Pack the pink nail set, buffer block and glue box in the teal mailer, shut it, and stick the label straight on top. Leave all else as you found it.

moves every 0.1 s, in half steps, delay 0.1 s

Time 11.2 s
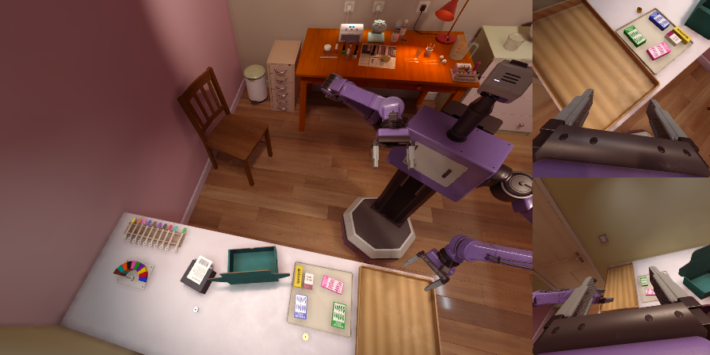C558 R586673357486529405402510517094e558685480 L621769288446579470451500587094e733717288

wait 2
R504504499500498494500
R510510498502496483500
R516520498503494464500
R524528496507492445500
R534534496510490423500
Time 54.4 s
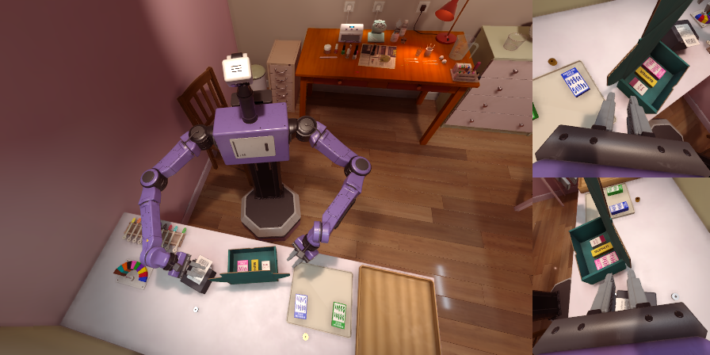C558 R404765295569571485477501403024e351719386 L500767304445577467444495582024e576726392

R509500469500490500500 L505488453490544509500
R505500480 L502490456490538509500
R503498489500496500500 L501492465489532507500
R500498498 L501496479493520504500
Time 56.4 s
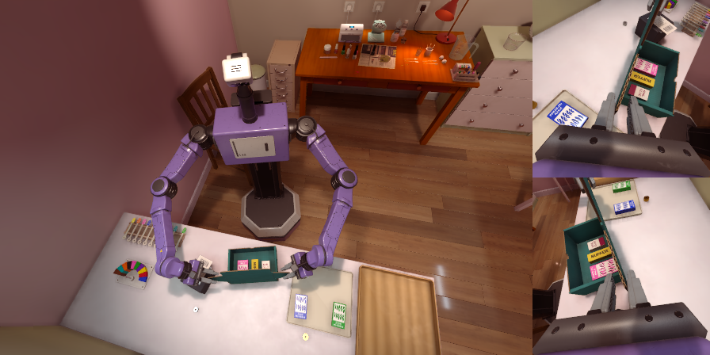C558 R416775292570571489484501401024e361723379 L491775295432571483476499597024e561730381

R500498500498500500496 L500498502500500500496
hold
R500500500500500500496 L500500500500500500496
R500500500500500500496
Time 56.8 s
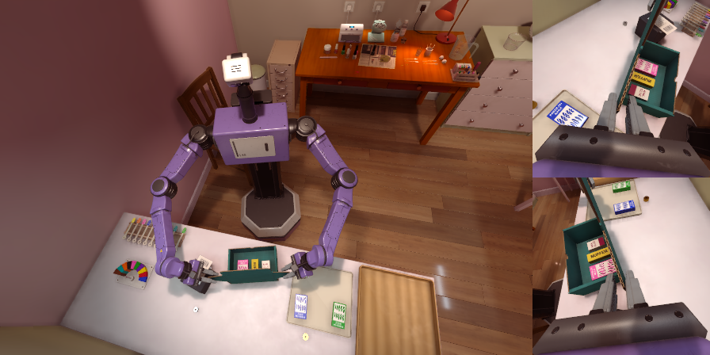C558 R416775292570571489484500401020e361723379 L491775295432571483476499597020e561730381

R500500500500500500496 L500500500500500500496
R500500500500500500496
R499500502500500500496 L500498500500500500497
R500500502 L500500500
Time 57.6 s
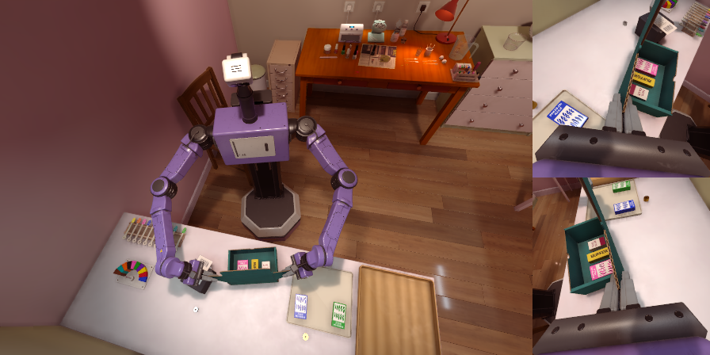C558 R416775292570571489484500401006e361723379 L491775295432571484476499597006e561730381

R499500502500506500500 L500500502498494500500
R500500506498514499500 L500500506498486500500e518512516
R500500510496524499500 L497500511496476501500
R502502516496534499500 L496500516496466501500
R505502519496542499500 L494502518496458499500
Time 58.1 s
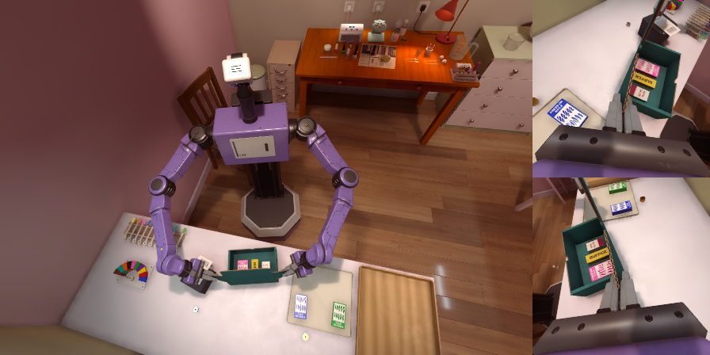C558 R416775292569571484478499402006e358724382 L491775296433571479470500595006e563732383

R505502521496546499500 L493502520496454499500
R507502521496546499500 L491502521494454500500
R509502520496546499500 L488502519494454501500
R511502518496546499500 L488502517494454501500
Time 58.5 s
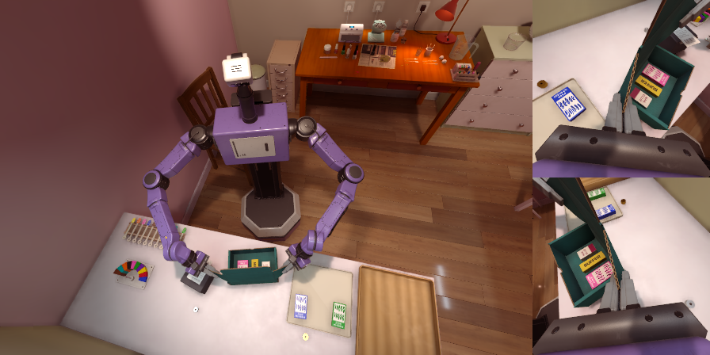C558 R417775296563570465454497411006e348724390 L490775299441570460447503585006e570733389

R511502518495546497500 L485502516495456503500
R513504517495546497500 L485502516495456503500e500518510
R515504517495544495500 L483502515495456503500
R516504517495544495500 L483502515495454503500
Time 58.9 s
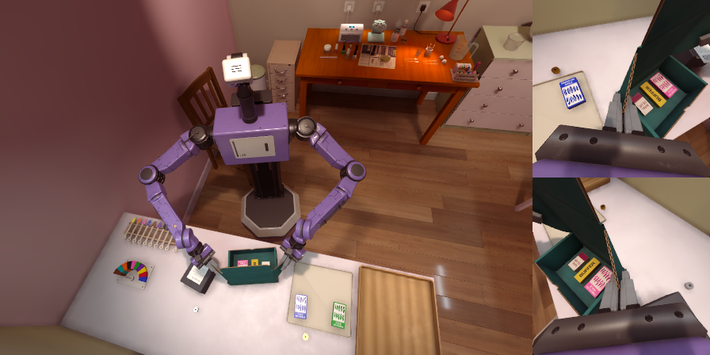C558 R418776299552568448432495427006e344721395 L488776302452568444427505568006e573734392

R516504515495546495500 L482502511495454503500
R518504514495546495500 L482502511495454505500
R517504512495546495500e511532495 L482504509495454505500
R517504510494546493500e518536489 L482504509495454505500
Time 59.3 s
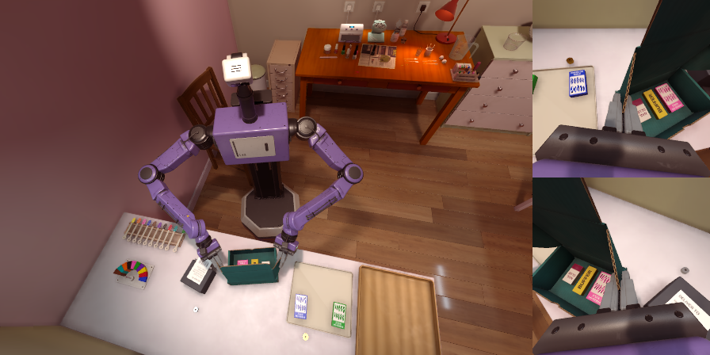C558 R421776301538565434415495447006e343722397 L485776304468565431412506546006e570738392

R516504508494546493500e523536484 L481504507493454506500
R516504506494546491500e526534481 L481504507493456506500
R516506508492544492500 L482506509491456506500
R516506508488544493500 L483506508487456507500
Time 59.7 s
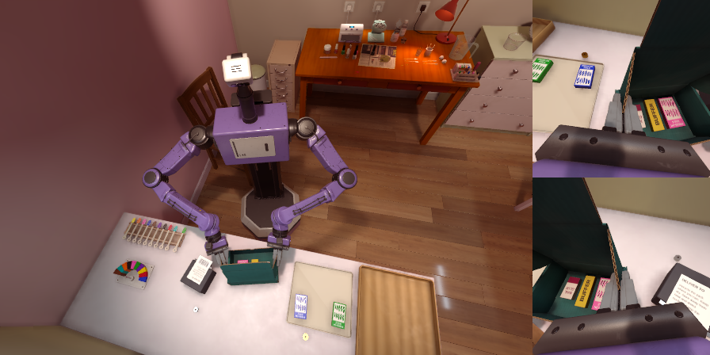C558 R424777303521561423404496471006e346728395 L482777305486561422402504521006e564742389

R517508510485544491500 L482510509485458508500
R515512511479540491500 L484512510479462507500
R512518514473532490500 L487518514473468507500e456532497
R508524517465522492500 L490522517464478505500e467536508
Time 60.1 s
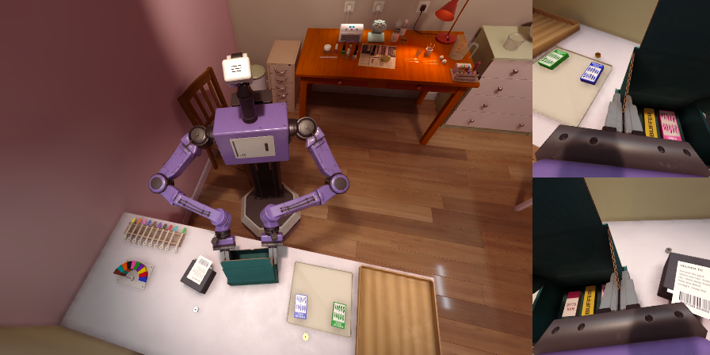C558 R426777305505555417400499493006e352733390 L479777307501555417400501499006e555745385

R502528518459514494500 L494526518459486502500e479538515
R498528517456506497500 L499528519456496498500
R496530516457496500500 L502530516455504495500
R493528514460490506500 L503526514461512491500
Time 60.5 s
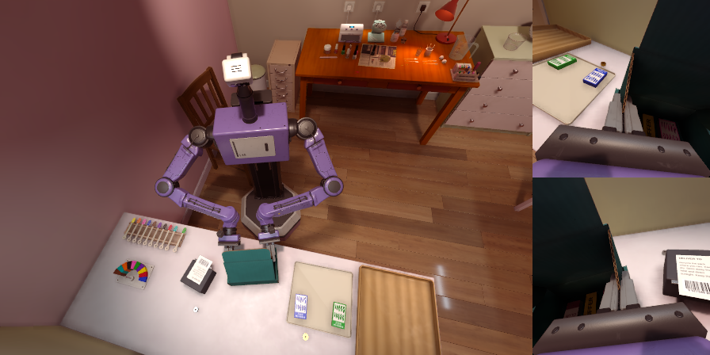C558 R428781308497534406400504505006e355741391 L478781310511534407401496487006e551751387

R493524512469486508500 L505522511468514489500
R494516508479490507500 L506516509479512491500
R497510503489494505500
L502504501495502497500
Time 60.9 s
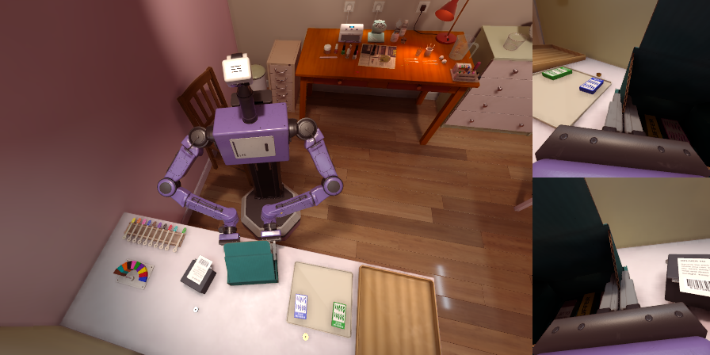C558 R427785309503514401400502497006e355744395 L478785312505514401400499495006e553754390

R498502500
hold
hold
L500500500500500500514
R500500500
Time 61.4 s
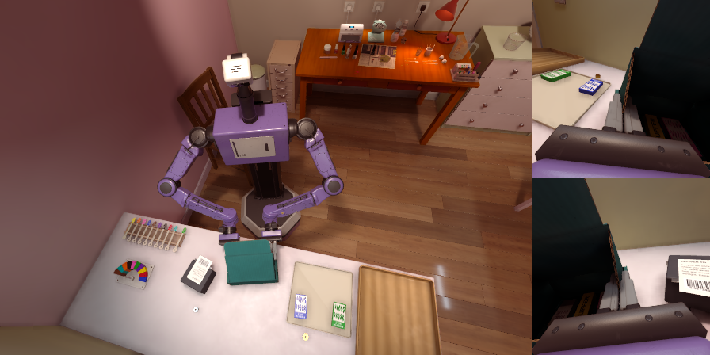C558 R427786310504512401400500496006e354745395 L479786312504513401400500496006e553754390

hold
hold
L500496518
L498492550
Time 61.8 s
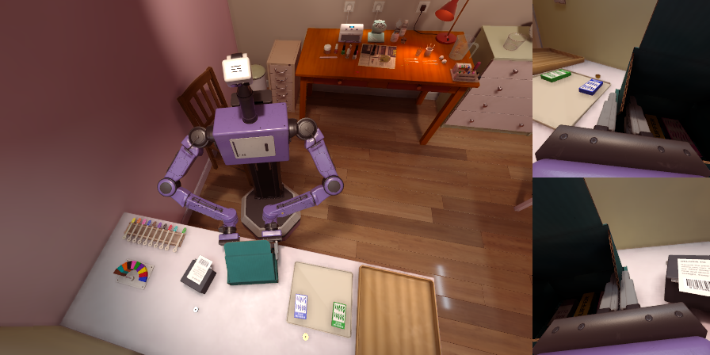C558 R427786310503513401400500497006e354744395 L479786312504513401400500496020e553754390

L502484574503502495500e526506522
L511476576508508490500
L524466556512514483500
L536458530517520475500
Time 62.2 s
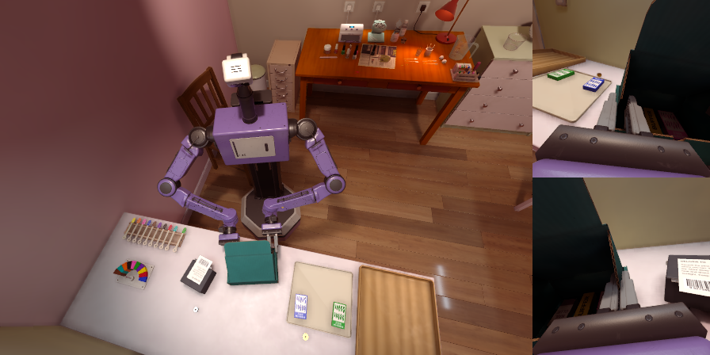C558 R427786310503513401400500497006e354744395 L479784320503513401400501497020e557754393

L542454510521524470500
L543450500523526468500
L538448495523526468500
L533448494523526468500
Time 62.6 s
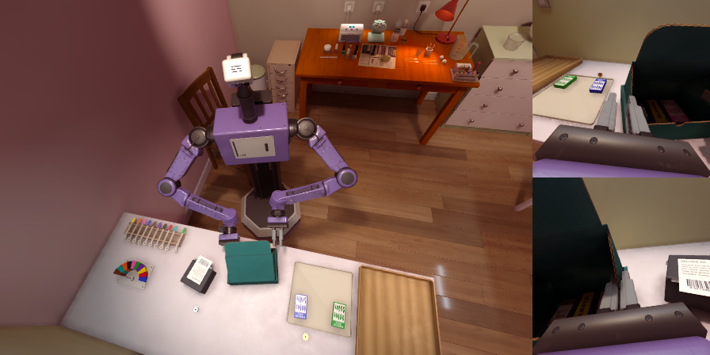C558 R427786310503513401400500497006e354744395 L485776325493525404402517511020e569744395

L527446491523526468540
L520442489525526469500
L511440487525526469500
L504438484525526469500
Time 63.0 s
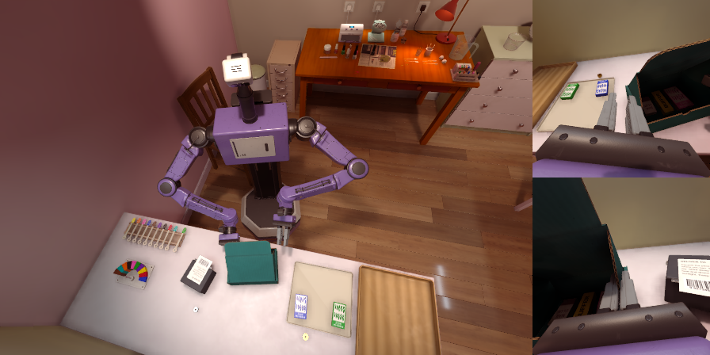C558 R427786310503512401400500497006e354744395 L490769324486538409409531527020e578732397

L500438482523526469500e505442486
L497436480523526469500e498446482
L493440481525526469500
L485442483525528467500
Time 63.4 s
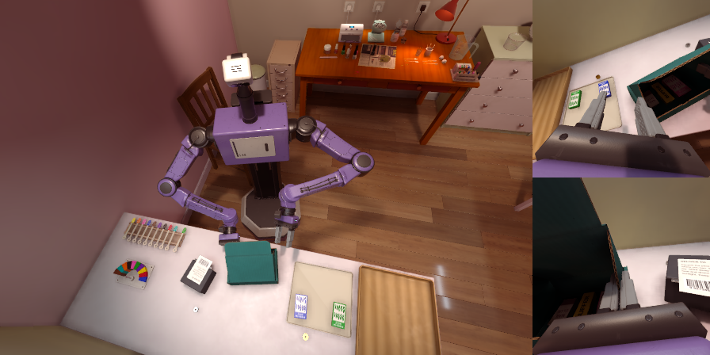C558 R427786310503512401400500497006e355744395 L491757321481555419423543547060e580721395

L479450483525526467500
L473456482525526467500
L465466482525526469500
L456474482523528469500
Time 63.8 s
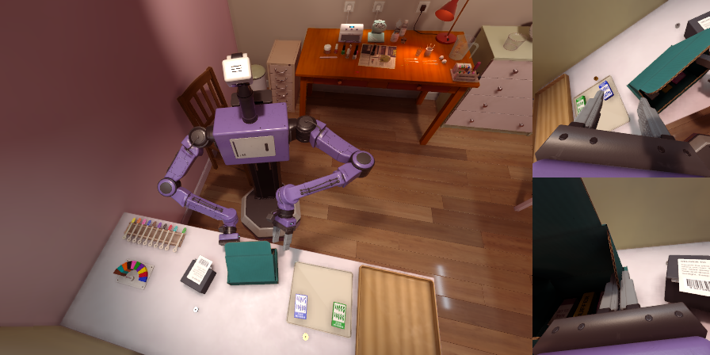C558 R427786310503512401400500497006e355744395 L488748318482569430440548564060e575712389

L446484482523528469500
L438492482523526468500
L429502481523526468500
L421510482523526468500
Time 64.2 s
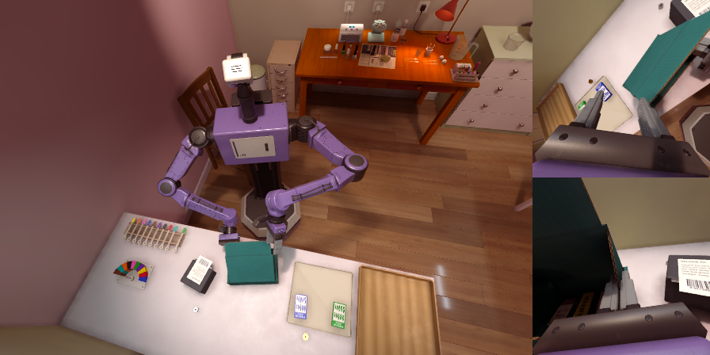C558 R427786310503512401400500497006e355744395 L480744315485581444461548579060e564705380

L417516481523526469500
L415518482523526469500
L419518483522524472500
L431514486518522475500
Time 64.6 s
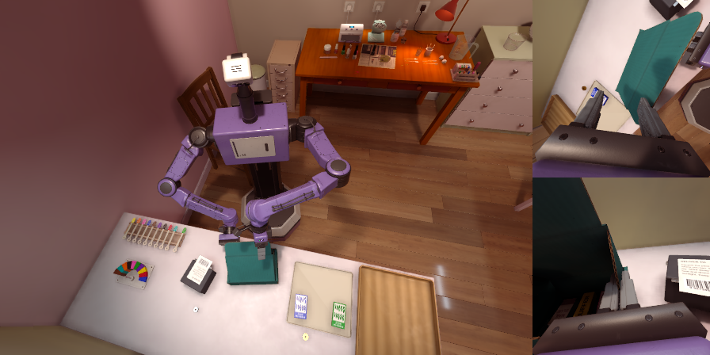C558 R427786310503512401400500497006e355745395 L468746312493589456479542588060e545699372

L451510492512516483500
L472504495
hold
L500500498500500500500
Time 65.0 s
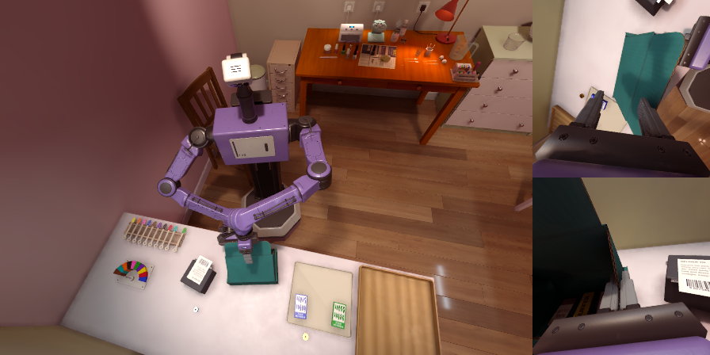C558 R427786310503512401400500497006e355745395 L456749310501594466496534594060e529697369

hold
hold
L500518518504504499500e512516499
L502534534508508500500
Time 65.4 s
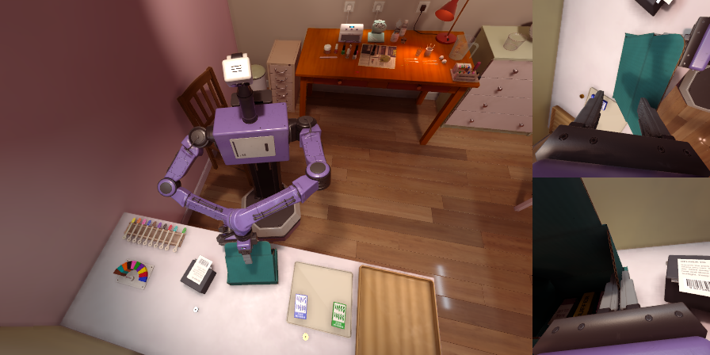C558 R427786310503512401400500497006e355745395 L456749309502594466496534594060e529697369

L502552543513506501500
L503558538513504501500
L502568526512500499500
L501574514510500500500
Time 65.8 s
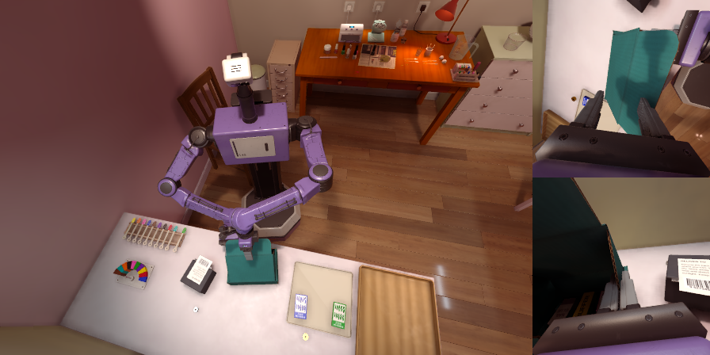C558 R427786310503512401400500497006e355745395 L457755315500596471499529596060e532701369

L500572498510500500500
L501566487510500500500
L503554479510500500500
L502544477510500500500
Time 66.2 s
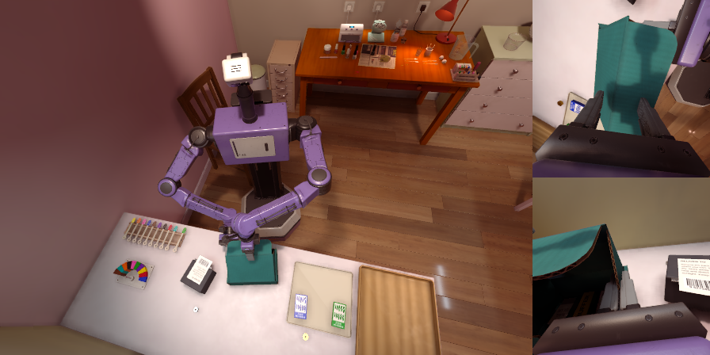C558 R427786310503512401400500497006e355745395 L456765317500597477499523597060e530706368

L502534477510500500500
L503528479510500500500
L501520481510500500500
L502514485
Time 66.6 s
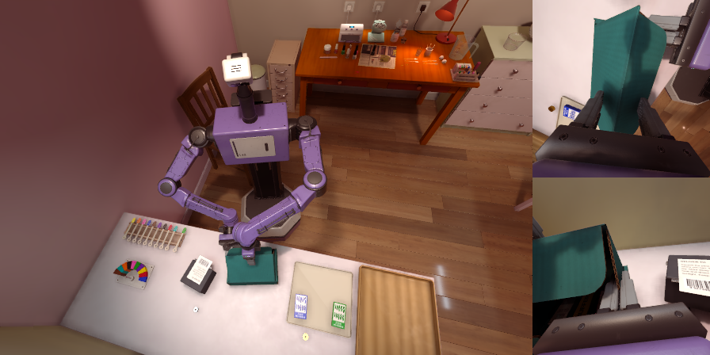C558 R427786310503512401400500497006e355745395 L456772313500599483499517599060e526710368

L502508491504500499500
hold
hold
L501502498498500500496
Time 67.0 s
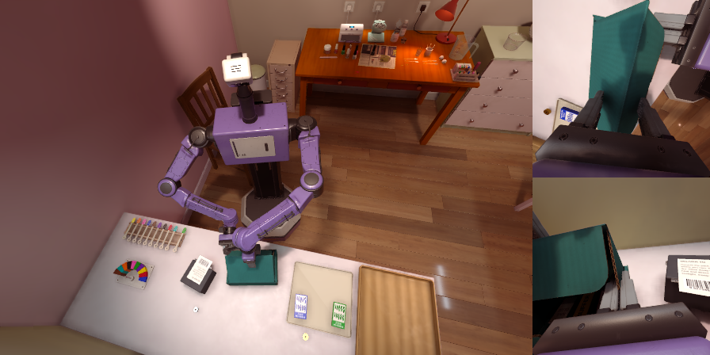C558 R427786309503512401400500497006e355744395 L456774311500599488500512599060e524710368

hold
hold
hold
hold
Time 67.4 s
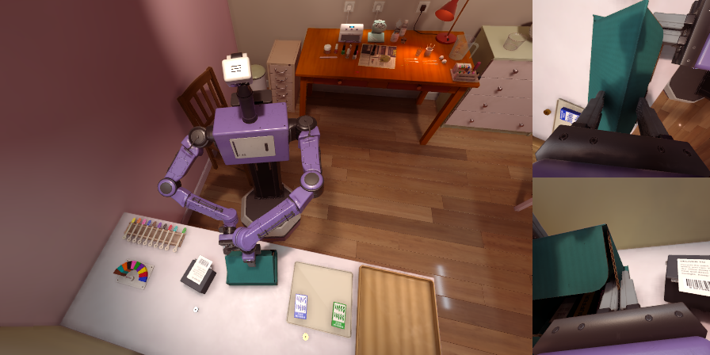C558 R427786309503512401400500497006e355745395 L456774312500599488500512599056e524711368

hold
R500498502500498500512
L501500496500500498497
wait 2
R498500517
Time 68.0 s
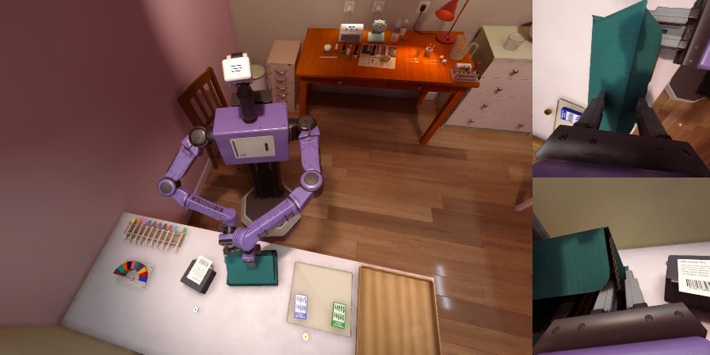C558 R427785310503512401400500497018e355744395 L457774311500599488500512599054e524710368

R498494548e483506523
R490490575501500504500 L502502500500498500496
R479484581503500514500
R463480567508500523500 L500504502496498501500
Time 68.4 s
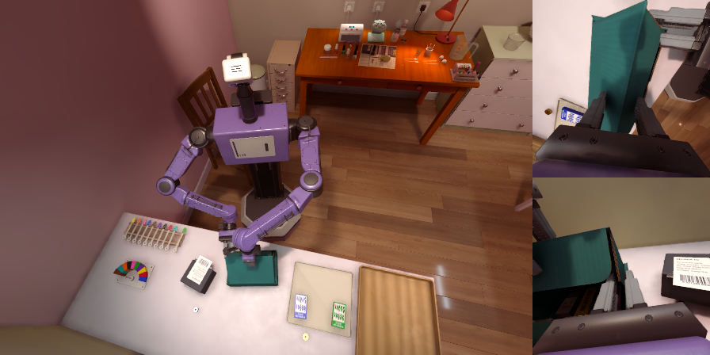C558 R426785316504513401400500496018e352745398 L457773311500599488500512599050e523710368

R450480541513500534500 L501510504490500500500
R447482519516498539500 L500518510482500500500
R450486506517498543500 L501524514473500500500
R457492502517498543500 L500532518467500500500
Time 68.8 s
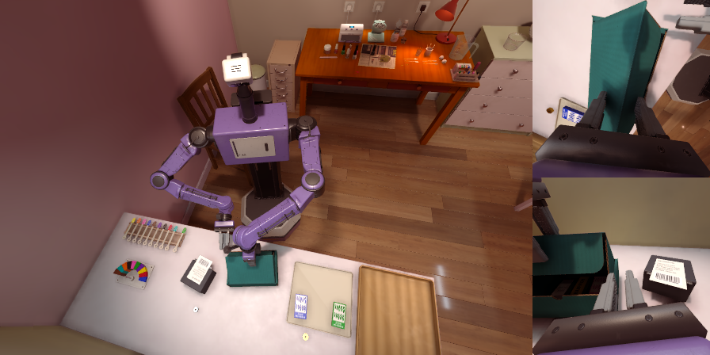C558 R420782325502518402401487496018e345739403 L457774311500599485499515599050e526711368

R465494500517498545500 L500536518463500501500
R471496499519500545512 L500538518461500501500
R475498498519500543500 L502538516461500501500
R477500498519500543500 L499536515463500501500
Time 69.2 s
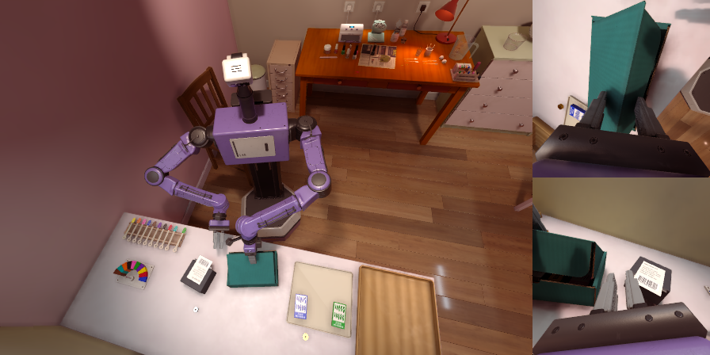C558 R412780325496529404409460491021e341733404 L457780315500593463499537593050e532713368

R479502497517498543500 L500532510469500501500
R479502499517498543500e502494493 L500524508485502499500
R481502499517498543500 L500516508508506498500
R481502499519498543500 L500510510526506498505
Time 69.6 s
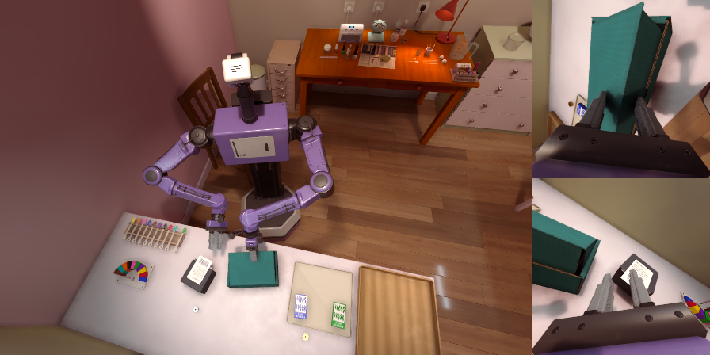C558 R409780325488537408422439486030e341731403 L457785317499585447499553585050e535715369

R481502499519498545500 L501508512539504499500
R481500499517498545500 L501506514545502499506
R479500499517500545500 L499506515545502499500
R479500499517500543500 L499508513545500499500
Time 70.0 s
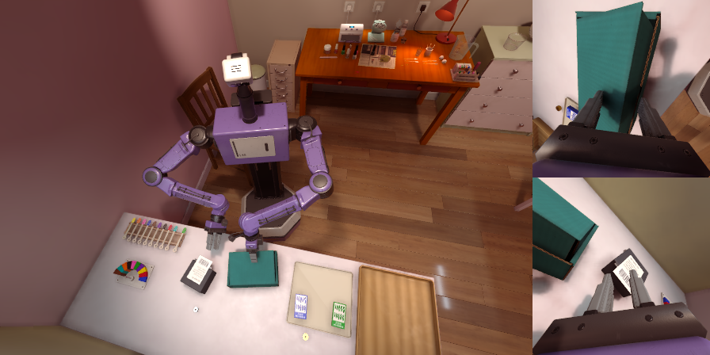C558 R405781325479542412440423477030e342730400 L457786318499593463502537593062e533715368

R479500497517500543500 L499514511543500500500
R479500499517498543500 L500520508539500499500
R481498497516498541500 L500522506533500500500
R483498498515498537500e512496483 L501524504525500500500
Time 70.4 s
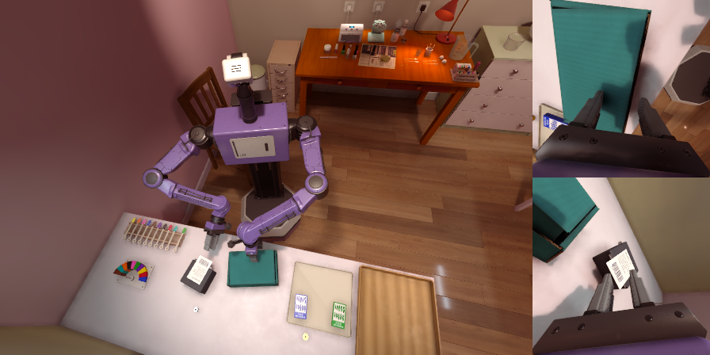C558 R402781325468544416461413469030e345728397 L457788320500599487502513599062e528716368

R487498499514500530500 L500524502516500500500
R492500500509500520500 L500524502510500500500
R496500499505500511500 L500522500
L500516500
